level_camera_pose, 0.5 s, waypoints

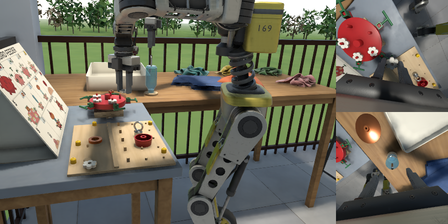R -75 116 1331, 0 100 0, 10 0 99, 76. L -149 244 953, 0 100 0, 83 0 -56, 32. Base. Camera 1163, 1 32 95, 100 -3 0
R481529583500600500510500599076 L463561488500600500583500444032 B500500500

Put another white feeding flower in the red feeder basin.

L455563510500600500553500415000
